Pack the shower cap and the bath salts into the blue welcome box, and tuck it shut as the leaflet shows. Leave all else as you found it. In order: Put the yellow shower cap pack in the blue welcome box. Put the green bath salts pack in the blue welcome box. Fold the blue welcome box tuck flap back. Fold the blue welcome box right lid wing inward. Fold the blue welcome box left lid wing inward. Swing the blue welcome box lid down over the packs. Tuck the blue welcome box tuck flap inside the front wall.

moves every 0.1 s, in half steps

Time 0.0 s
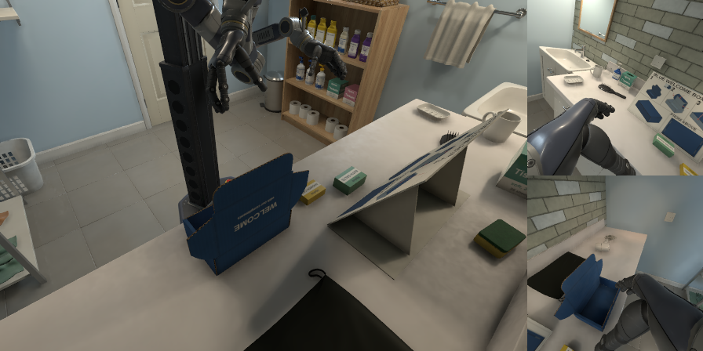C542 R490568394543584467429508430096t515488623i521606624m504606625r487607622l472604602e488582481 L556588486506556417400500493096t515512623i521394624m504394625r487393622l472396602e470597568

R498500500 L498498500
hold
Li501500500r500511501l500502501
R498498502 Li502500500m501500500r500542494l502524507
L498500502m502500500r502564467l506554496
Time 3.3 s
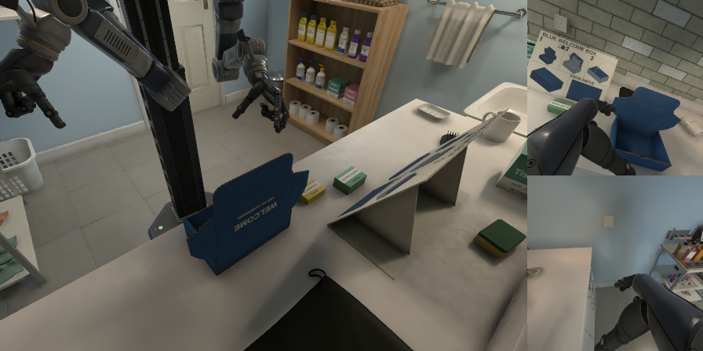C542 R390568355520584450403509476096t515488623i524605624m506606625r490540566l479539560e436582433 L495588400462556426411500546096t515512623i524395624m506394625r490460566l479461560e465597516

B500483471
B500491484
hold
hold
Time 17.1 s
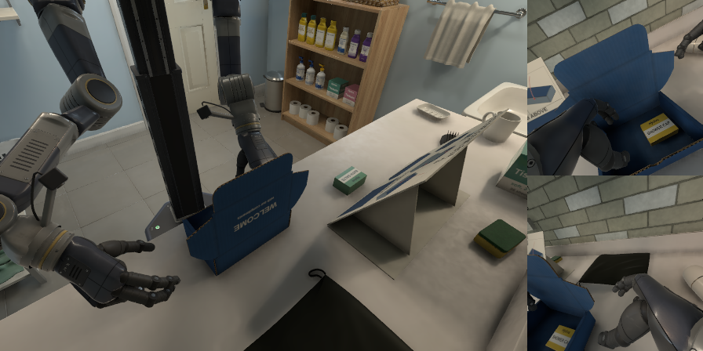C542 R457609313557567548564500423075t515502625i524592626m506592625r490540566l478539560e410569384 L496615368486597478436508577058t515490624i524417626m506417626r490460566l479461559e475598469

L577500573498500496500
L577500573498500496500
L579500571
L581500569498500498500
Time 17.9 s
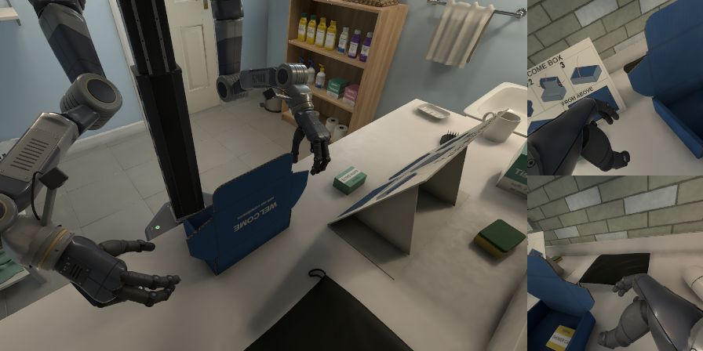C542 R457609313557567548564500423075t515502625i524592626m506592625r490540566l478539560e410569384 L533616395491596475436514576058t515490624i524417626m506417626r490460566l479461559e474601482

L597504534498500496500
L600504528498500496500
L602506526
L602508524498498496500
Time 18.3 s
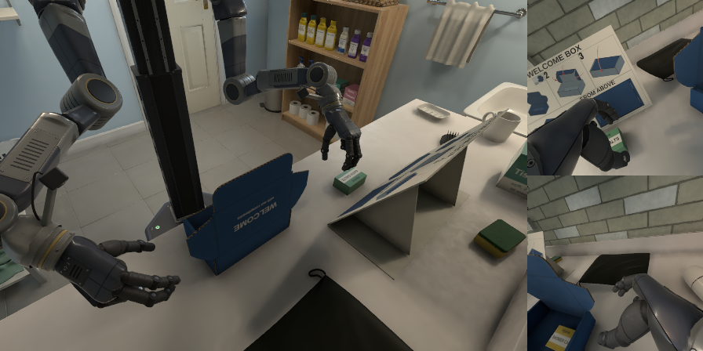C542 R457609313557567547564500423075t515502625i524592626m506592625r490540566l478539560e410569384 L555617401493596474437516576058t515490624i524417626m506417626r490460566l479461559e481599475

L594506522498498494500
L558502515
L518498506
hold
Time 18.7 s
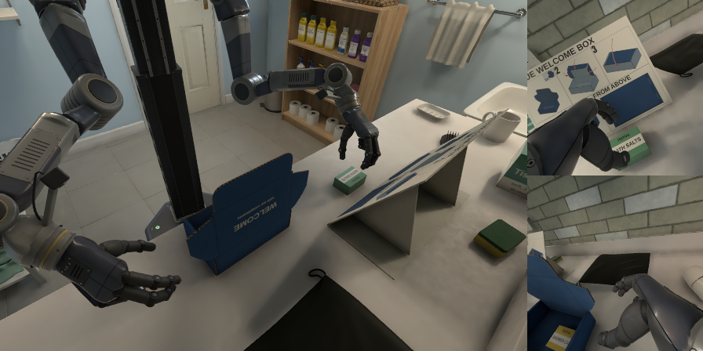C542 R457609313557567548564500423075t515502625i524592626m506592625r490540566l478539560e410569384 L566618403495596473437517575058t515490624i524417626m506417626r490460566l479461559e488597471

L496498502
hold
hold
L498500500
L496500500
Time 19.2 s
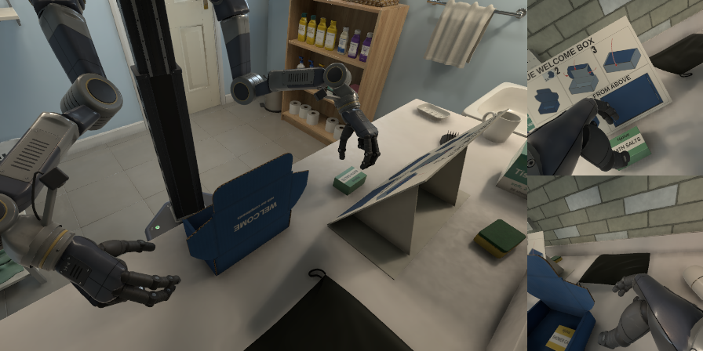C542 R457609313557567548564500423075t515502625i524592626m506592625r490540566l478539560e410569384 L566618403495596474436518575058t515490624i524417626m506417626r490460566l479461559e488597471

hold
hold
hold
L502526496t500505500i500494500m501494500
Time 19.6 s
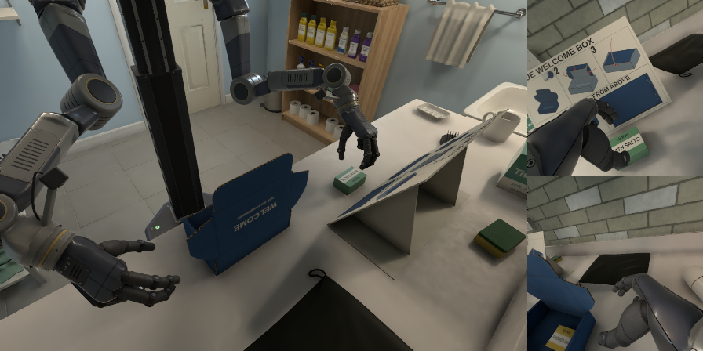C542 R457609313557567548564500423075t515502625i524592626m506592625r490540566l478539560e410569384 L565619403496596473436518575058t515490624i524417626m506417626r490460566l479461559e487597471

L504556490500502500500
L502562490
L500552494i500499500
L498544498
